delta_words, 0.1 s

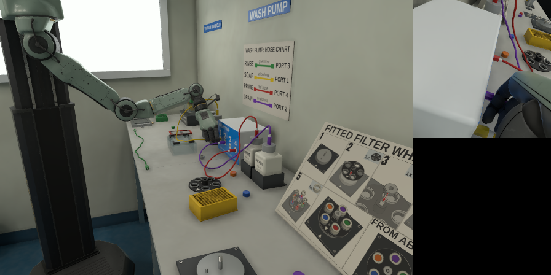R 41 409 1300, 25 95 17, 17 13 -98, 13, tips 22 34 128, 23 79 130, 8 52 87, -13 49 77. Base. Camera 458, 0 29 96, 100 1 0

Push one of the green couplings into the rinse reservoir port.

R left 8 up 12 near 4 tipaway 0 close 1t501502500i500500501m500501502r500499503 B500500500
